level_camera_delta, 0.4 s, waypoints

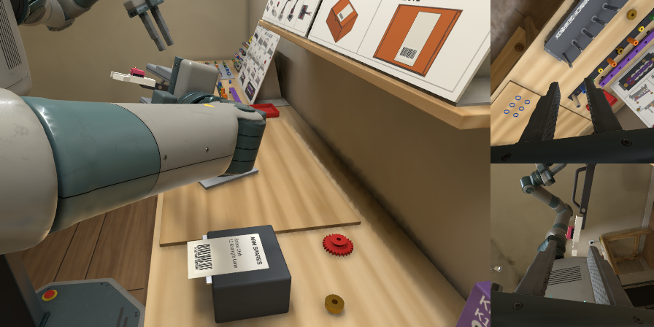R -159 154 565, -55 0 84, -28 94 -18, 46. L -277 185 1215, 37 93 6, 46 -24 85, 36. Camera 433, 0 47 88, 100 0 0

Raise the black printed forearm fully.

R503500496500500500500 L500500500500500500500
